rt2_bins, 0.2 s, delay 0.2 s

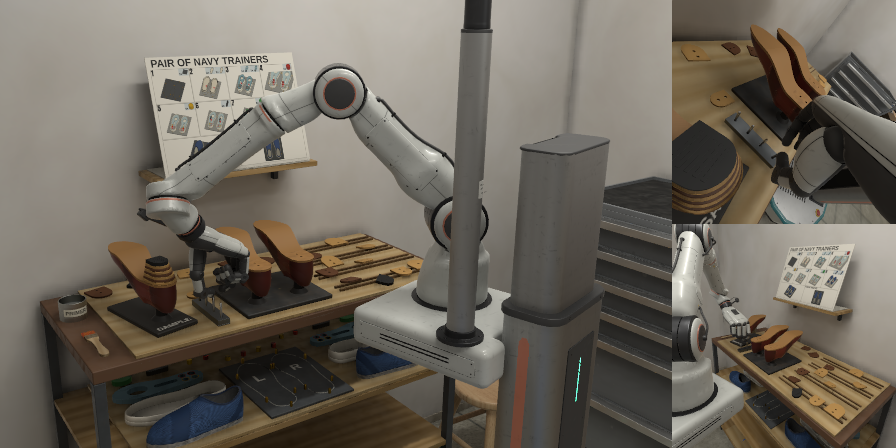R 514 273 77, 0 0 -100, 1 -100 0, 4, tips 24 48 155, 25 85 157, 9 62 105, -14 57 94, -30 56 85. Base. Camera -719 1252 717, 64 -72 -29, -75 -67 0

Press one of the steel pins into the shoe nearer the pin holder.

0 125 126 124 128 128 130 249 128 128 128 128 128 128 128 128 128 128 128 128 128 128 128 128 128 128
